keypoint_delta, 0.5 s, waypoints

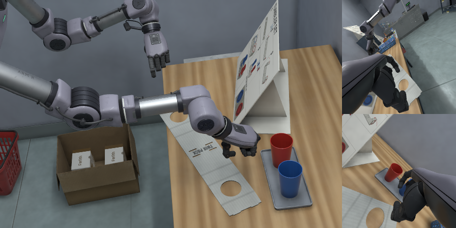R 74 1117 1078, 0 100 0, 97 0 25, 21, tips 16 22 109, 23 72 110, 5 44 74, -11 40 66, -27 38 60. L -186 1105 1493, 1 99 -13, -20 13 97, 33, tips 16 -14 111, 24 -80 112, 5 -43 74, -11 -40 66, -27 -38 59. Base. Camera 1253, -8 66 75, 99 12 0

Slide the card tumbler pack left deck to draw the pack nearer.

R500601500504501501495500499t500500500i500500500m500500500r500500500l500500500 L500601500500500495498501504t500500500i500500500m500500500r500500500l500500499 B500500500
